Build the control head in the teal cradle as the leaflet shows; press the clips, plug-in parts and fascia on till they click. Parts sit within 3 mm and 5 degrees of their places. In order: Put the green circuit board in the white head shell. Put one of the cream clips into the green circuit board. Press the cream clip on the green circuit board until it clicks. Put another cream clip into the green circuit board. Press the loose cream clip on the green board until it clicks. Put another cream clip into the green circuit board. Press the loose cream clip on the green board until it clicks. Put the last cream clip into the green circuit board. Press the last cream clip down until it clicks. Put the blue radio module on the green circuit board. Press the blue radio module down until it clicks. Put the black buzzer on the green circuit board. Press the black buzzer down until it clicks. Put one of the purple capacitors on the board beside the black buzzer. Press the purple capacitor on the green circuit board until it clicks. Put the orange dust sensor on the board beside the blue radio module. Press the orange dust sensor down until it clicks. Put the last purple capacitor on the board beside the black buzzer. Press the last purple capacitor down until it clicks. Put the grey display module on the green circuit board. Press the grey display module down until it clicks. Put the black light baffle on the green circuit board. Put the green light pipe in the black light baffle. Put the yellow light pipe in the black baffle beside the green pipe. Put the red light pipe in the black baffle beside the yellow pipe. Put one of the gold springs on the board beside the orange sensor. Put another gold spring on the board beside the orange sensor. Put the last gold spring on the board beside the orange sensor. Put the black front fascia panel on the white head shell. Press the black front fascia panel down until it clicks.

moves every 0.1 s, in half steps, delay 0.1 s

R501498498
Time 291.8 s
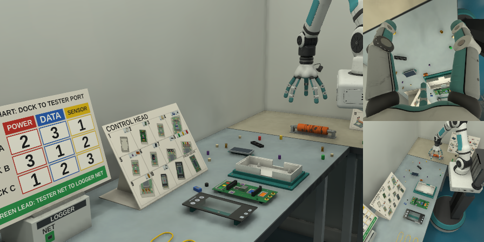C515 R636602713500600500467500406158t500410647i585472647m553573647r447573647l415472647e649460650

Ri502499499l498499499
Ri510497495l490497495
Ri519494489l481494489
Ri518494489l482494489
Ri516495489l484495489
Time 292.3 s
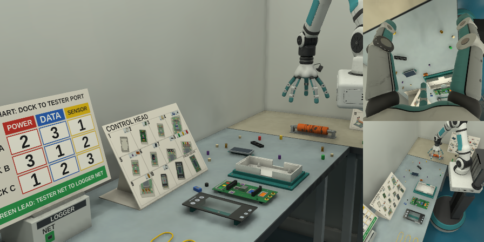C515 R636602713500600500467500406158t500410647i601467638m553573647r447573647l399467638e649460650

Ri512496491l488496491
hold
hold
R499500497
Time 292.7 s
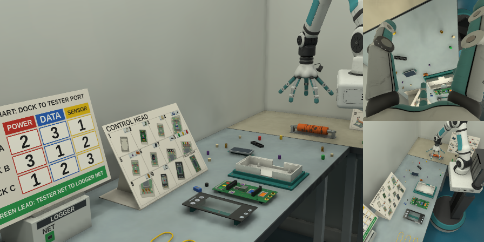C515 R636602713500600500467500406158t500410647i613463629m553573647r447573647l387463629e649460650

R494500488500504500500t500504500m498497500r502497500
R484498477500510500500t500507500m496494500r504494500
R470498460500520500500t500510500m494492500r506492500
R456498440500528500500t500510500m494492500r506492500
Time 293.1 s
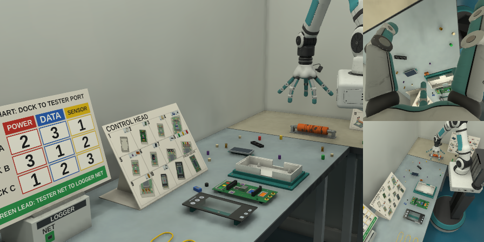C515 R632602708500600500459500409149t500417647i613463629m549567647r451567647l387463629e648459648

R446498424500532500500t500509500m494492500r506492500
R440498415500536500500t500507500m494491500r506492500
R437498412500536500500t500505500m494491500r506491500
R435498414499536502500t500505500m494491500r506491500
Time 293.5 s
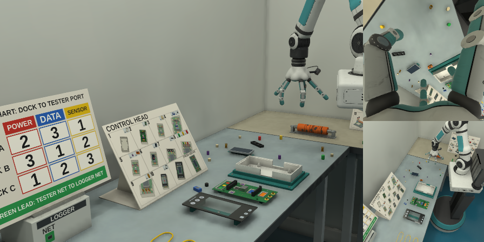C515 R619602691501600500436501423125t500428647i613463629m541556647r459557647l387463629e643455638

R435500414499536502500t500506500m493491500r506491500
R437500412499538502500t500507500m493491500r507491500
R437498412499538502500t500508500m493491500r507491500
R437498412499536502500t500508500m493491500r507491500
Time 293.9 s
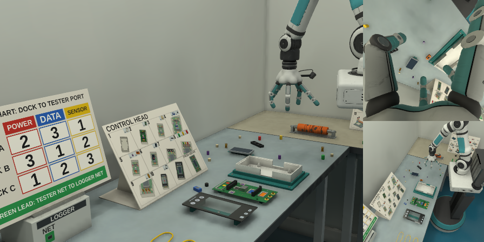C515 R605602671501600500417501444102t500436647i613463629m533546647r467546647l387463629e638453629

R435500414499536502500t500508500m497495500r506492500
R435500414499536502500t500508500m497496500r503496500
R437500415499536502500t500508500m498497500r502497500
R437498415499538502500t500509500
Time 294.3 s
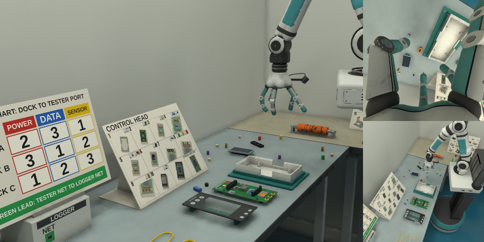C515 R591602653501600501405501469085t500446647i613463629m529540647r472539647l387463629e633452622

R435498414499538502500t500505500
R435500414498536503500
R435500414496536502500t500504499i499500501m497496499r503496499l501500501
R435498414497538501500t500503500i500501500m499499500r500499500l500501500
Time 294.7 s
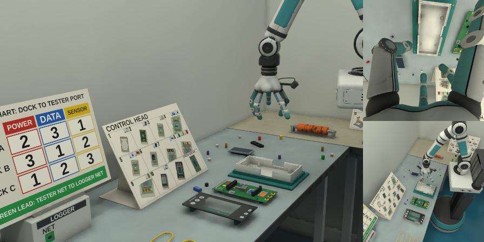C515 R576602633500600501400500497078t500452647i613463629m528538647r473538647l387463629e627453615

R434498416499538502500t500502500i500501500l500501500
R434500416499536502500i500500499m501501500l500500499
R435498414499536502500i503499497r500501500l497499497
R437498415497536501500i502499498l498499498
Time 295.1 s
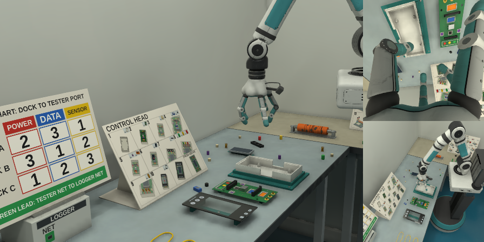C515 R562602614501600502403500525077t500454647i610465632m527537647r473537647l390465632e619456607

R436500417496536502500
R439502419498536503500i503499497l497499497
R447510429499532502500
R458516444497528501500
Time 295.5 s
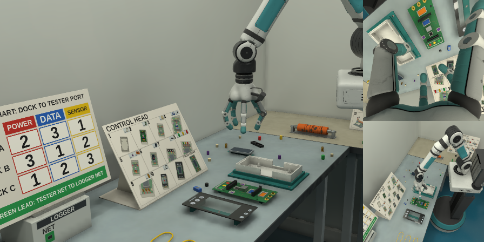C515 R549603597500600501413500550077t500454647i611464631m527537647r473537647l389464631e611460600

R474514467497518501500
R487508484499510502500
hold
hold
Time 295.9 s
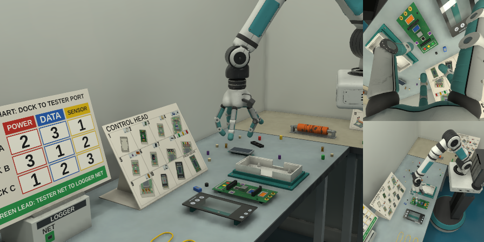C515 R545606592500600500418500558077t500454647i612464631m527537647r473537647l389464631e607463598

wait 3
R503498502
hold
R503496502
hold
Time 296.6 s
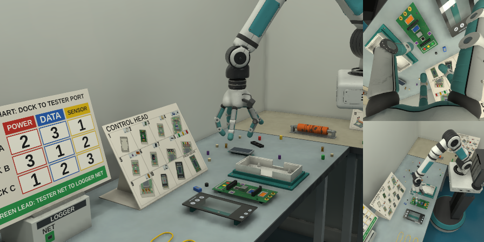C515 R545606592500600500418500558077t500454647i612464631m527537647r473537647l389464631e608463598

hold
hold
R503506502e498508499
R503518502e498520499
R503530499e498534499
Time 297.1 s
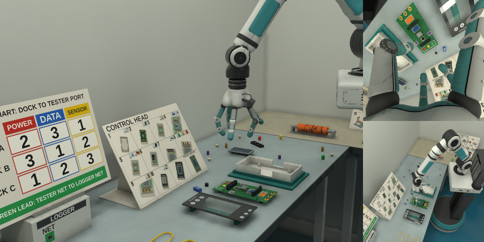C515 R545607592500600500418500558077t500454647i612464631m527537647r473537647l388464631e607465598

R503542499e497542498
R502552501e491548499
R503546502e496544499
R503538502e500540500
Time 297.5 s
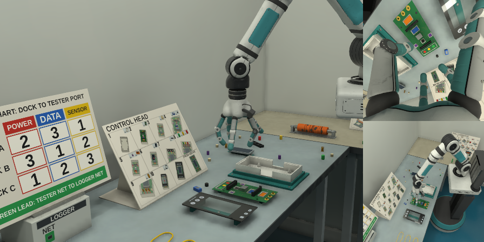C515 R545617592500600500418500558077t500454647i612464631m527537647r473537647l388464631e606474598

R503536502e501540498
R502538501e500542500
R502536501e501542498
R502538501e500542500
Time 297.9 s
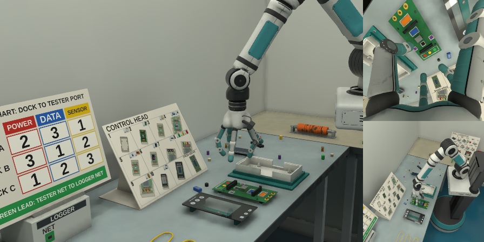C515 R545626592500600500418500558077t500454647i612464631m527537647r473537647l388464631e607483598

R503540499e498542499
R503540499e498542499
R502538501e500540500
R503538502e500540500
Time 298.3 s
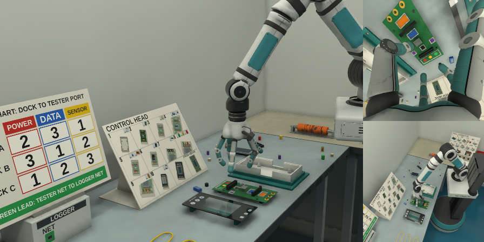C515 R545635592500600500418500558077t500454647i612464631m527537647r473537647l388464631e606492598

R503530502e504538501
R502518501e509530501
R502506501
hold
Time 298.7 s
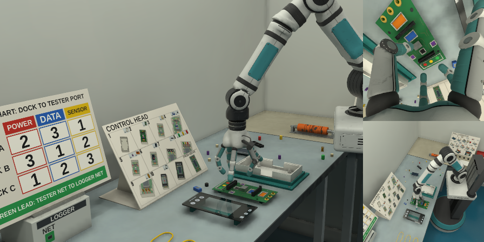C515 R545641592500600500418500558077t500454647i612464631m527537647r473537647l388464631e608498598

hold
hold
hold
R503506502
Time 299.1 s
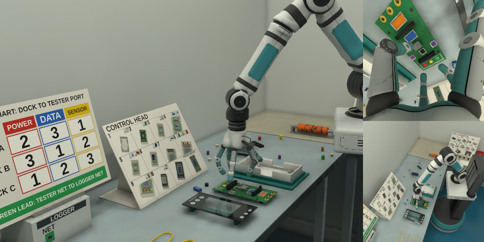C515 R545641592500600500418500558077t500454647i612464631m527537647r473537647l388464631e608498598

R503516502
R505528503
R505534506
R504532505
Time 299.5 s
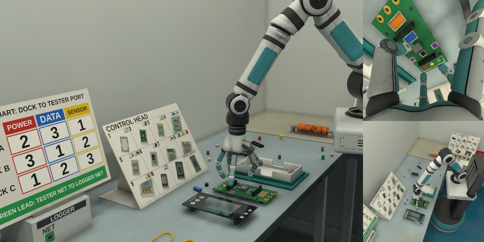C515 R545647592500600500418500558077t500454647i612464631m527537647r473537647l388464631e604501598

R503526502
R503526502
R503528502
R502520501
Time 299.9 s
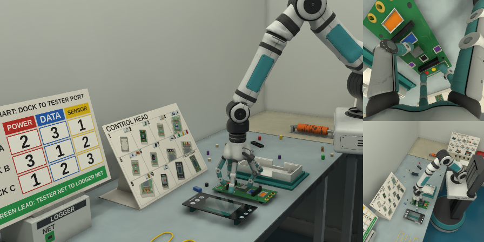C515 R545653593500600500418500558077t500454647i612464631m527537647r473537647l388464631e600504598

R502510501
R504504501
hold
Rr500501500
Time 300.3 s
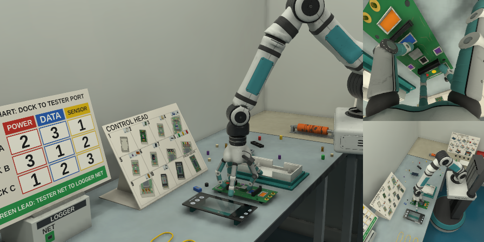C515 R545654593499600501418499558077t500454647i612464631m527537646r473537646l388464631e599505598

Rm500501500
Rt500502500i501499499m499499500r501499500l499499499
Rt500505500m497497501r503497501
Rt500505500
Rt500506500m497496500r503496500l499500499
Rt500500499m497496500r503496500
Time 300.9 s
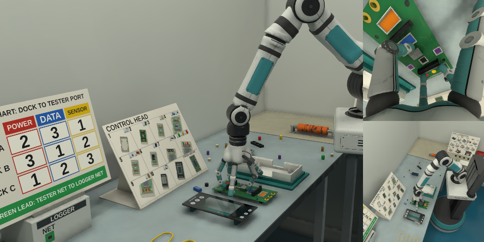C515 R545654593499600501418499558073t500456647i612463630m526536647r474536647l388463630e599505598

Rm497495500r503495500
Rt500503499m499498499r501498499
Rt500509499i499501501m498496499r502497499l501500500
Rt500514497i495502504m496493497r504494497l503501503
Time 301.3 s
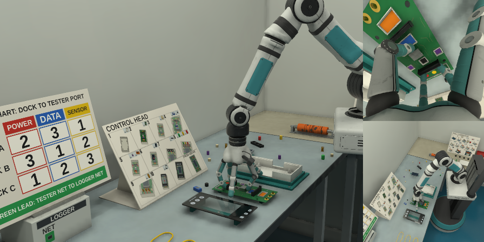C515 R545654593500600500418500558068t500457646i612463630m524534647r476534647l389464631e599505598

Rt500514496i493502506m495491497r505492497l506502505
Ri494502505l506502505
Ri494502505r504492498l506502504
Rt500513497i494502505r503492498l505502504
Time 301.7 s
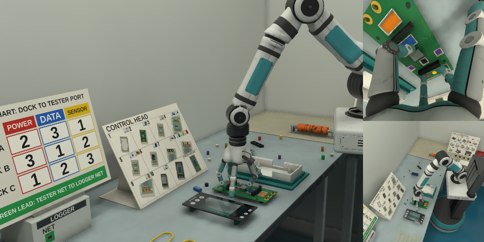C515 R546654593501600500418501558067t500459646i606466635m523534646r476534646l396466637e599505598

Ri494502504m497491498l504501503
Ri495502504l505501503
Ri497501502l501500501
Ri497501502m497490497
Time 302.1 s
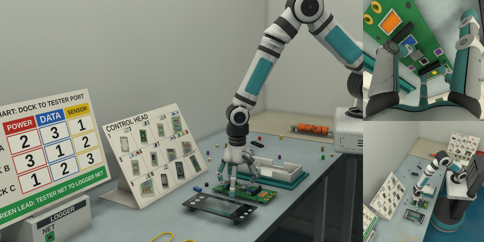C515 R545654593501600500418501558067t500459647i600468640m524534647r476534646l402468641e599505598

Ri500500499r503491498l501501501
Rl501501501
Rl500501500
hold
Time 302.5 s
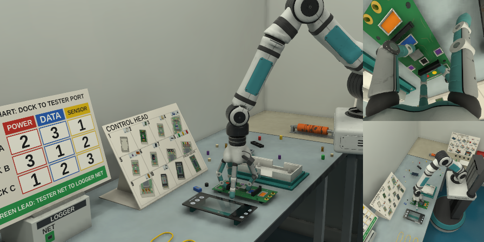C515 R545654593501600500418501558067t500459647i595469643m524534646r476534646l402468641e599505598

hold
R503492502
R505480503500500500500
R515458517
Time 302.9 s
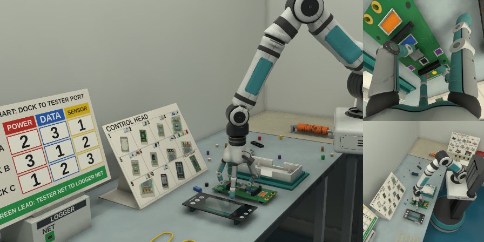C515 R546653593501600500418501558066t500459647i595469643m524533646r476533646l404469643e600504598

R525442534
R544444560
R560458583m498490498r502492498l496498497
R570476599
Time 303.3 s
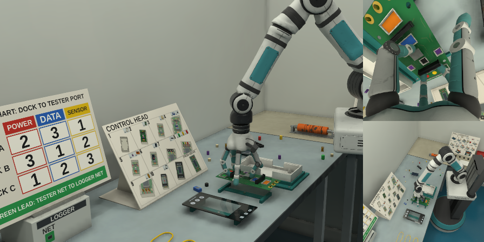C515 R553643602501600499418501558066t500459647i595469643m524533646r476533646l404470643e612495604

R575490606
R574498600
R567502593
R552512570
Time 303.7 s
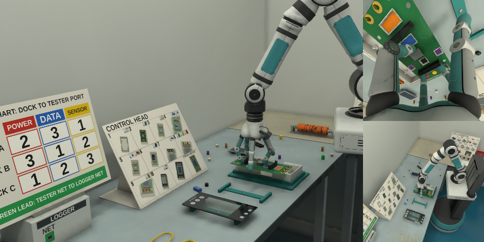C515 R568641624500600499418501558066t500459647i595469643m524533646r476533646l404469642e620491614

R536518547
R519516525
R508512510t500513496r501491498l497499498
hold
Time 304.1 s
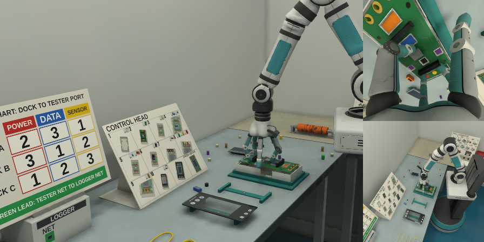C515 R574645633501600499418501558066t500459647i595469643m524533646r476533646l404469642e619492617

R502500501501500498500
hold
R503498499
hold
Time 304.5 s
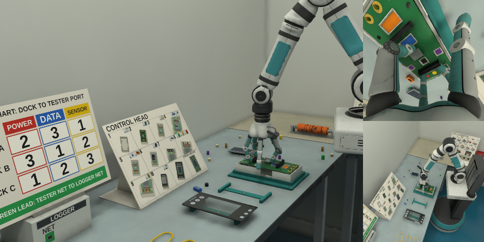C515 R574645633501600500418501558066t500459647i595469643m524533646r476533646l403468642e619493617

hold
R502500501498502499500
R501504503497502498500
R501508503497500498500
R502512504
